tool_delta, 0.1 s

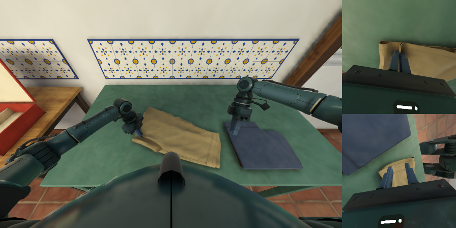R 291 455 306, -10 87 -48, -16 -49 -85, 33. L -175 563 354, 18 98 -7, 36 0 93, 5. Base. Head 0 48. Camera 1381, 0 74 67, 100 0 0

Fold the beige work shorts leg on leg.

R500500500 L500497501500500500500 B500500500
